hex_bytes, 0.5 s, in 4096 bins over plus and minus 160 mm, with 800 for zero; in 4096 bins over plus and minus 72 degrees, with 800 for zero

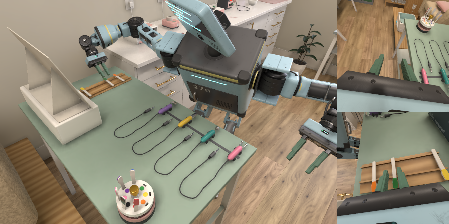R -360 627 1105, 53 67 -52, -69 -2 -72, 24. L 381 513 394, -63 65 -43, -56 0 83, 47. Base. Camera 685, 0 63 77, 100 0 0

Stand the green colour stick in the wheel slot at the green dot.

7E380681F80380682BC84800800800800800800919800800800
